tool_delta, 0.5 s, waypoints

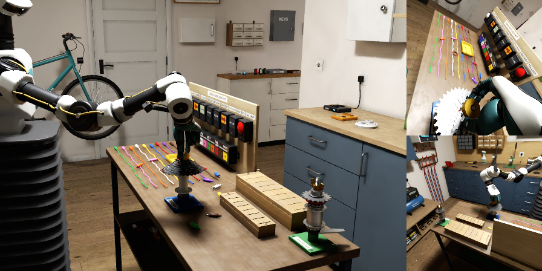R -63 403 1306, 1 100 0, 16 0 99, 37, tips 15 20 125, 24 72 126, 7 72 126, -10 40 66, -21 39 60. Base. Camera 581, 0 25 97, 100 -1 0

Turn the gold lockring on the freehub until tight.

R500499501501500554482t502524494i498488497m500487495r500500494l501501495 B500500500
